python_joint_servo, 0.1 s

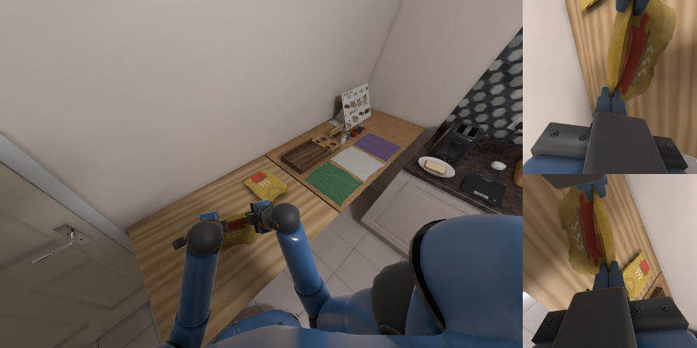R joints -19 -2 145 6 -103 -73, 438 -65 257, 57 31 -76, 80 0 60, 6. L joints -35 4 141 -22 -112 -70, 439 62 257, 60 0 -80, -80 0 -60, 6. Torso joints 787. Base. Camera 107 -18 819, 67 -18 -72, -26 -97 0
right.servo_j([-0.332, -0.029, 2.535, 0.112, -1.801, -1.279])
right.gripper.move(0.006)
left.servo_j([-0.606, 0.068, 2.462, -0.382, -1.952, -1.218])
left.gripper.move(0.006)
torso.move(0.787)
base.move(0.000, 0.000, 0.000)

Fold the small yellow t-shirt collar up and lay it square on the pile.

right.servo_j([-0.321, -0.030, 2.534, 0.120, -1.800, -1.284])
right.gripper.move(0.008)
left.servo_j([-0.611, 0.073, 2.455, -0.386, -1.953, -1.214])
left.gripper.move(0.004)
base.move(0.014, -0.050, 0.044)
